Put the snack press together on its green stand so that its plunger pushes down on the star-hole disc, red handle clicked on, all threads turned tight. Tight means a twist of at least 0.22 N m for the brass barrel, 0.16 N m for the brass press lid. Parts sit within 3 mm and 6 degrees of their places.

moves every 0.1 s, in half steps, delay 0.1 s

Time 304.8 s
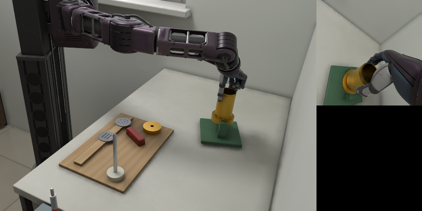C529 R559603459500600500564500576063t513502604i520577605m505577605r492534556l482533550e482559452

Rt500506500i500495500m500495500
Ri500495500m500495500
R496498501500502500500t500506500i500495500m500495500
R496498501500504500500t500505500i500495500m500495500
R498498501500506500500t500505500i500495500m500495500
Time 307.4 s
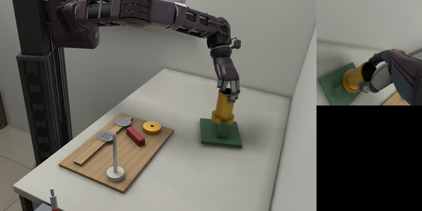C529 R559603459500600500530500405049t514510605i521571605m506571605r492535547l482535543e488543462

Rt500493500i500505500m500505500
Rt499492500i499506500m500506500r500500503l501498502
Rt499495500i499503500m500503500r500499503l500499502
Ri499500500l501498503
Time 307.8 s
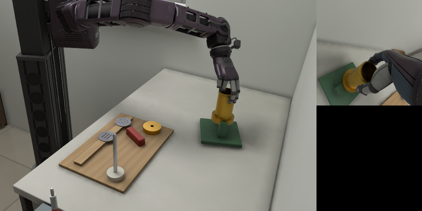C529 R559603459500600500530500405062t514503605i520577605m506577605r492534549l482534545e488543462

Rt499500500r500500505l500499504
Rr500500504
hold
R498498501500498500500l500500501
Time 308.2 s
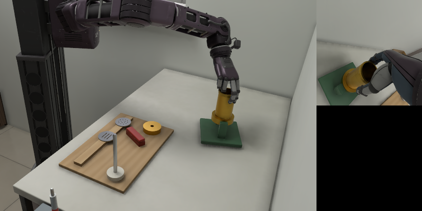C529 R559603459500600500530500405062t513502605i520576605m506577605r492534554l482533549e488543462

R498498501500494500500r500500501
R498498501500490500500l501500501
R497498503500478500500
R496498501500444500500
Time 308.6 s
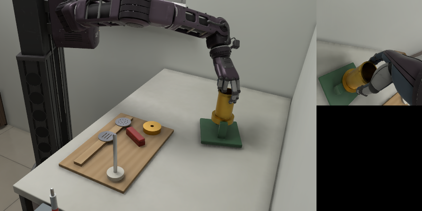C529 R559603459500600500535500406062t513502605i520576605m506577605r492534555l482532550e487543462

R496498501500408500500
R496498500500386500500
R497498499502384499500
R498498501502386499500
